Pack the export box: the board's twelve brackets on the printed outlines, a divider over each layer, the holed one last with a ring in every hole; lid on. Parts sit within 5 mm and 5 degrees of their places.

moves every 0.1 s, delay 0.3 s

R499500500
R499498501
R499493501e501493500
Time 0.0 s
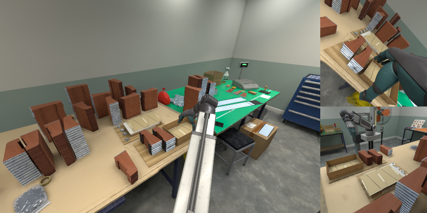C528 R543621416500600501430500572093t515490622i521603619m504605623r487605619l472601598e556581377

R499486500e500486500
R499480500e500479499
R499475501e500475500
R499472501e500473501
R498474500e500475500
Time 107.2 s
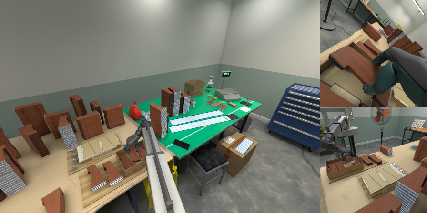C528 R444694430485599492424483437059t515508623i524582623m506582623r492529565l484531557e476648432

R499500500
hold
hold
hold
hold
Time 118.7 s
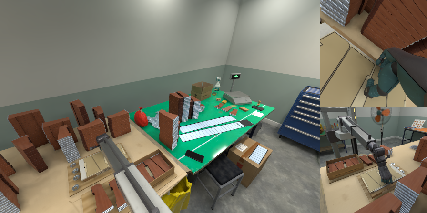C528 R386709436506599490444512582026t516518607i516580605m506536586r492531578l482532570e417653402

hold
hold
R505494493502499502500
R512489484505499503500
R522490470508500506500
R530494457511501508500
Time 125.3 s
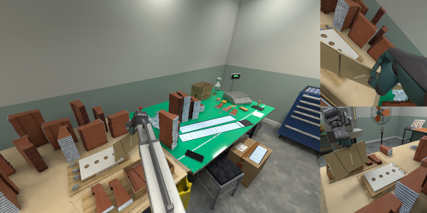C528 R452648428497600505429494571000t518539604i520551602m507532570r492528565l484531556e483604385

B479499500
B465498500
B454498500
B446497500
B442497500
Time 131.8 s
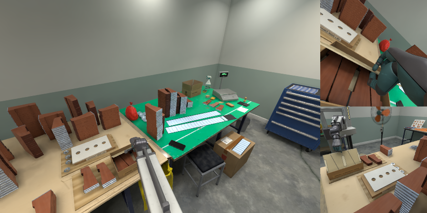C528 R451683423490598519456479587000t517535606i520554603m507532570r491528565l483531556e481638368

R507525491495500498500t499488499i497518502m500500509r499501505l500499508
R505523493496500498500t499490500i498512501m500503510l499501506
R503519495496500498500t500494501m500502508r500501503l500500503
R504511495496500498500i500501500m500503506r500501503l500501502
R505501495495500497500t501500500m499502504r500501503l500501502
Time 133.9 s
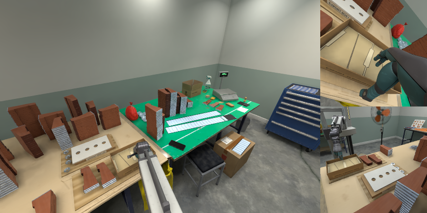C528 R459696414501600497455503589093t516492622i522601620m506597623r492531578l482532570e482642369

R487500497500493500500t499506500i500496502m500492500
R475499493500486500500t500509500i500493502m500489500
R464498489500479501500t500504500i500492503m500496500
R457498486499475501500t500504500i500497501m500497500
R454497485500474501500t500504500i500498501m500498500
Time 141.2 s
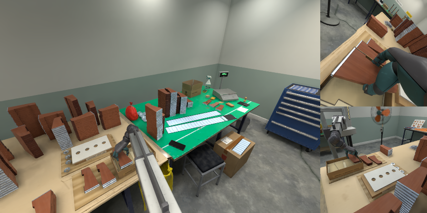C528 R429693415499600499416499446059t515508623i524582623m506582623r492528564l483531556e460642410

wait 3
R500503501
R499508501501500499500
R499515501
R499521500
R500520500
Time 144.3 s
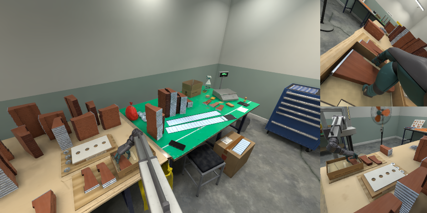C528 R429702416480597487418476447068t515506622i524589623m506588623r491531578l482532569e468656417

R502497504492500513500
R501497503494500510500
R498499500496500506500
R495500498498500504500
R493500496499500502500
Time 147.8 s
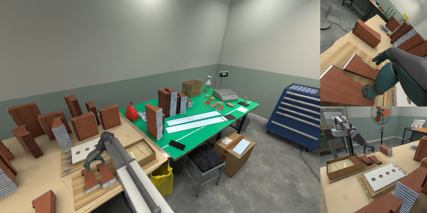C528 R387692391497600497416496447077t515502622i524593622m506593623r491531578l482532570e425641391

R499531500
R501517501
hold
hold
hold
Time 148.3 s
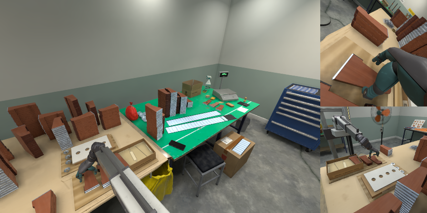C529 R377714387500600500414500448077t515502622i524593622m506593623r491531578l482532570e415660386

hold
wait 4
R500509503t500503500i500497500m500496500
R499517505t500504500i500495501m500495500
R499514504t500504500m500495500
R499506502500501500500t500504500i500494500m500495500
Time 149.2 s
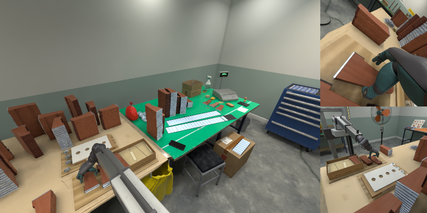C529 R377716387500600500414499448077t515502622i524593622m506593623r491531578l482532570e415663386

Ri500495500m500495500
Rt500503500i500495500m500495500
Rt500499500i500498500m500499500
Rt501511500i499493501m500495500r500500498l501500499
Rt501524497i499487500m500489498r500499496l501499496
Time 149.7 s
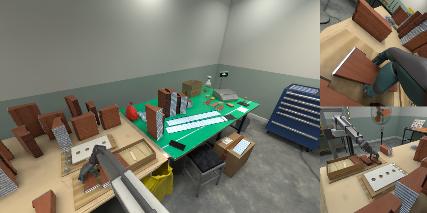C528 R376716386500600499415499447064t515507622i524586623m506586623r491531578l482532570e415661386

Rt502533494i498483499m500484497
Rr500499496l501499496
Rt502533493i499482499m500483497r500499496l502500496
Rr500499496
Rr500499496l501500496
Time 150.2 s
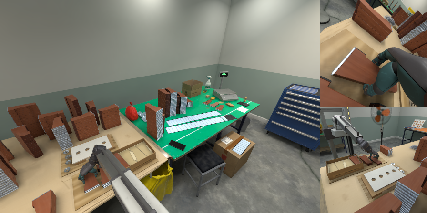C528 R376716386500600500415500447060t515509622i524583623m506584623r492530575l482531566e415661386

R501498501i498481498m499482496r500499496l500499496
R501494501
R500484500t503532492r500499496l500500497
R500472500
R500457500i499482499r500500496
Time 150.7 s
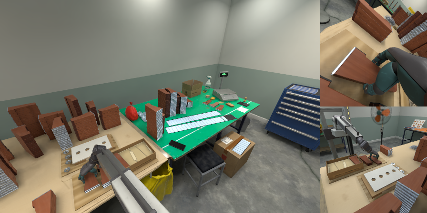C529 R377721388500600500414500449059t515509623i524583623m506584623r492529569l483531560e415666387

R501449502499501500500
R508457506499508500500
R517470512500517500500
R523485516500524500500t501532492r500501497
R526495518500527500500
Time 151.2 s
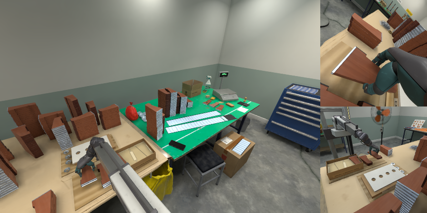C529 R378699389500600499411499454059t516510623i524584623m506584623r492528565l483531557e418647387

R528500519500529500500
R528501519501529500500
R528501520501529500500
R528501519500529499500
R528501519500529499500
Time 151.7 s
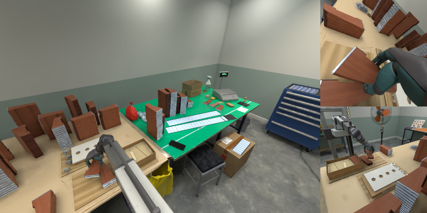C528 R390690396499600499400499495059t516510623i524584623m506584623r492529564l483531557e432638382

R528500520501529500500
R528500520501529500500
R528501519501529499500
R527501519501529499500
R527500520500530499500
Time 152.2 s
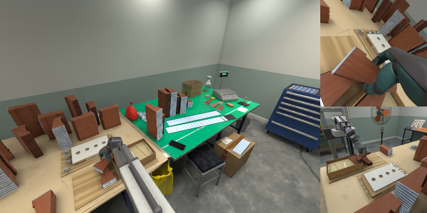C528 R407690408498600499415499553059t516510623i524584623m506584623r492529564l483531557e447638376

R527500520500530499500
R528501520501529499500t500532492
R528501520501529499500
R528501520500529499500
R527501520500529499500
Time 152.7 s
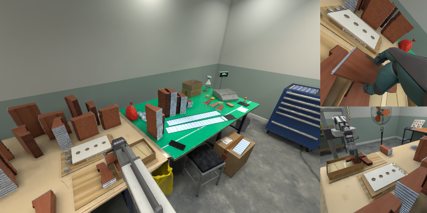C528 R422690418498600500457500590059t515510623i524584623m506584623r492529564l483531557e452638374

R527501520501530499500
R527501519501530498500
R528501519500529498500
R528501520500529499500
R527501520500530499500
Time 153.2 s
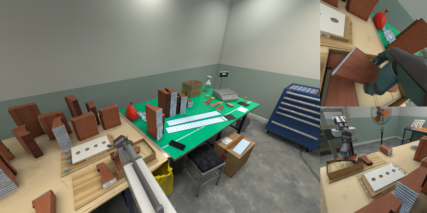C528 R436691428498600501506499600059t514510623i524584623m506584623r492529564l483531557e452639378

R527500520500530499500
R527500520500529499500
R527501520500528499500
R525501518499526499500
R519504514499520499500
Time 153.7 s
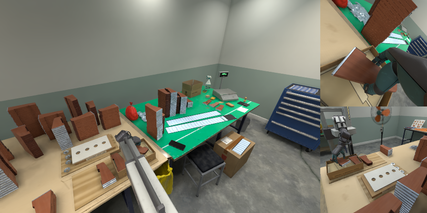C528 R453691439499600501562500578059t514510623i524584623m506584623r492529564l483531557e451639393

R512507509500514499500
R505505504500507499500
hold
R500500501
hold
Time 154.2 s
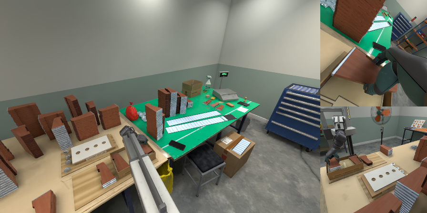C528 R461693446500600501584500554059t514510623i524584623m506584623r492529564l483531557e451641405

hold
Rt503532492i499481499
R499500499
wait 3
R500503500
R501507500499500500500
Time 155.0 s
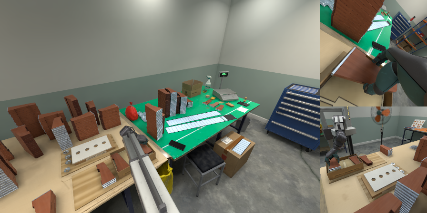C528 R461694446500600501584500554059t515510623i524584623m506584623r492529564l483531557e451642405

R501515500
R500521500
R500521500
R500516500
R500509500
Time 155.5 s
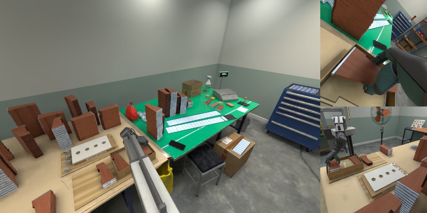C528 R462700445500600500584500554059t515510623i524584623m506584623r492529564l483531557e451647405

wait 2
Rt502524495i498485499m500487498r500500499
Rt500508499i499495500m500496499
Rt500499500i500501500m500501500r499500500l499500500
Rr499500500l499500500
Rt500499500r500500499l501500500
Ri500501500m500501500r501500500l501500500
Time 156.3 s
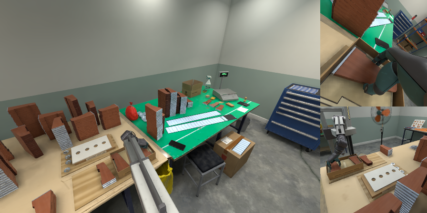C528 R462704445500600500584500554063t515508623i524586623m506586623r492529564l482531556e451651405

Rt500498500i500503500m500503500
Rt500497500m500504500
Ri500501500m500502500r500500501l500500502
Rt500500499r499500503l500500507
Rm500499500r499501509l500500505
R499499499502500497500t500501500l500501506
R498498498505500493500t500501500
R497497497507500489500r499502505l500501508
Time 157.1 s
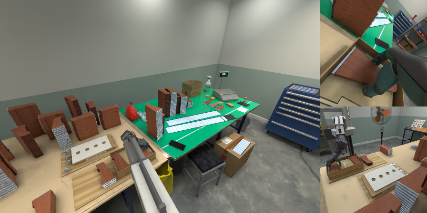C528 R462704445500600500584500554069t515505622i524589623m507589623r493529566l483531559e451651405

R497496497508500487500l500501506
R497496497509500486500r500501503l500501502
R497496497509500486500l500501502
R497496497509500486500l500500502
R497496497509500486500
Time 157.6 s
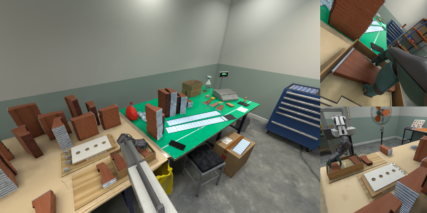C528 R461703444517598511582480553067t515507622i524588623m507589623r491531577l482532569e443656399

R497497497508500487500
R498498498506500489500
R501499501504500493500
R505500504502500497500
R507500506501500499500
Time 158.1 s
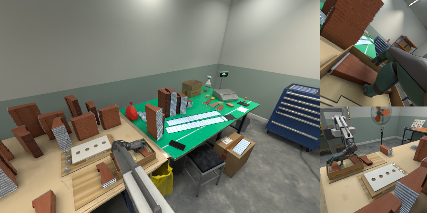C528 R461700443539589526575453548067t515507622i524588623m507589623r492531578l482532570e436663394

R508500507
R508500507
R507500506
hold
hold
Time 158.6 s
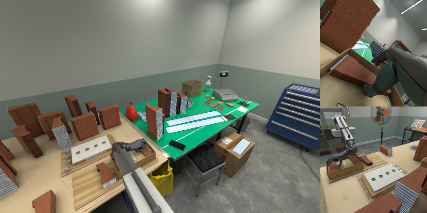C528 R463700445545584530571447545067t515506622i524588623m507589623r492531578l482532570e437666394

hold
R499494499496500506500t500497500i499503499m500504500
R496488497491500514500t500494500i499505499m500505500
R489483492488500519500t500495500
R480482485487498520500t500498500i500502500
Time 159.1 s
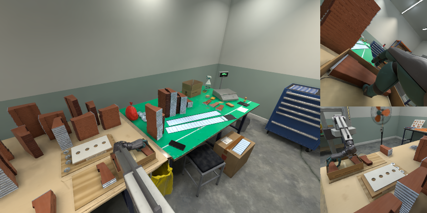C528 R465700447544585530571447546067t515506622i524588623m507589623r492531578l482532570e438666396

R468487475490496515500
R458494466494495508500
R453498462496495505500
R453499462496495504500
R453500463497495504500
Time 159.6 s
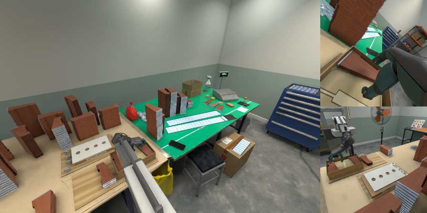C528 R453692437515598512580481556077t515501622i523593622m507593623r492531578l482532570e437645389

R453500463497495504500
R453499462497495503500
R453499463497495503500
R453500463496495504500
R455503464496495504500
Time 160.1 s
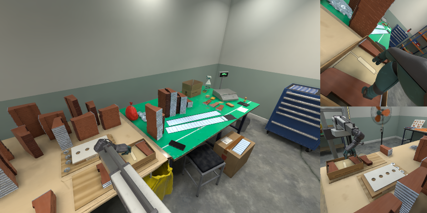C528 R430692417508599508576489564077t515501622i523593622m507593623r492531578l482532570e424643375

R463516470497496503500
R473530479498497502500
R485534489
R496529497
R500517501
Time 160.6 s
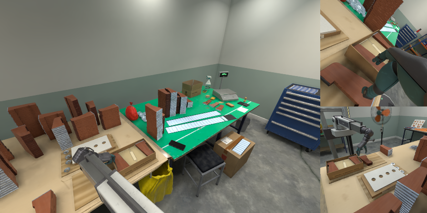C528 R407700398502600502572497569077t515501622i523593622m507593623r492531578l482532570e408648359

hold
hold
hold
hold
hold
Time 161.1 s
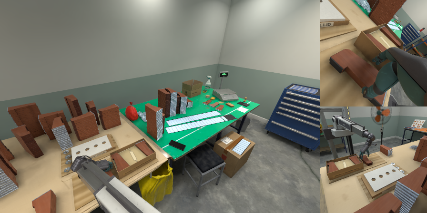C529 R403712395501600502571498570077t515501622i523593622m507593623r492531578l482532570e405658357

hold
R501500501
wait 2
R500500501
R500501501t500502500i500498500m500498500
R500509501t500505500i500495501m500495500
R501516501
R501513501500500501500t500504500i500494501m500495500
R500506501t500503500m500495500
Rt500503500i500498500m500495500
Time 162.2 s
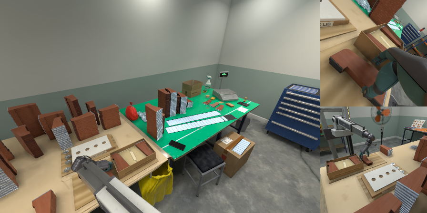C528 R403714395501600502571498570071t515504622i523590623m507590623r492531578l482532570e405661358

R500500501t500501500i500504499m500495500
Rt500505500i500501500m500497500
Rt501517499i500493501m500491499r500499496l501500498
Rt502529495i499486501m499485497l501499496
Rt502531494i499486500m499483496r500499496l502499496
